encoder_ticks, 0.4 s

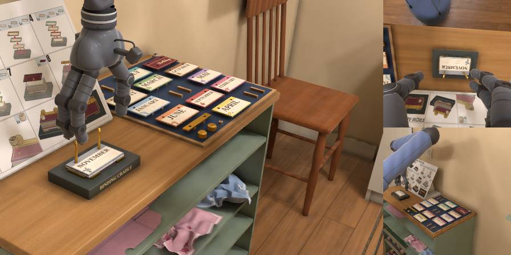R joints 116 8 -112 102 -66 21 106, 690 124 904, 1 0 -100, 20 98 0, 105, tips 0 -65 177, 15 63 178, -15 64 178. Torso joints 562. Camera 263 881 1346, 27 -84 -46, -94 -34 7
3370,2137,773,3213,1292,2285,3251,105,0,-65,177,15,63,178,-15,64,178,562

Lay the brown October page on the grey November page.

3389,2245,751,3307,1291,2267,3226,106,0,-65,177,15,63,178,-15,63,178,562
